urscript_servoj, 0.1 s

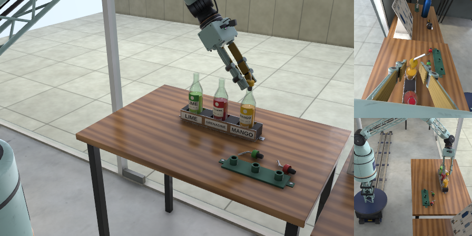R joints 4 56 78 -50 58 -59, 948 -288 225, -5 -65 -76, -100 6 1, 48. Torso joints 220. Base. Camera -280 -826 747, 73 51 -46, 57 -82 -1
servoj([0.0725, 0.9779, 1.3556, -0.8742, 1.0182, -1.0328])
rq_move(186)
set_torso([0.220])
set_base([0.000, 0.000, 0.0000])

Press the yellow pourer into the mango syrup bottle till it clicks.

servoj([0.1011, 0.9957, 1.2588, -0.7181, 1.0828, -1.0736])
